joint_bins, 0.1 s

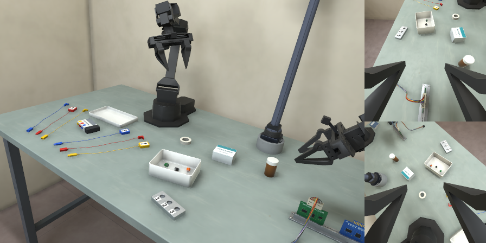R joints 26 -37 114 21 78 152, 247 -297 1100, 21 50 -84, 83 -55 -12, 61. L joints 36 -7 118 45 43 103, 329 151 981, 12 -69 -71, -99 -8 -9, 66. Camera 953 203 1290, -76 -50 -41, -57 82 8

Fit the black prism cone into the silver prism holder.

128 129 128 128 128 122 186 128 128 128 128 128 128 255
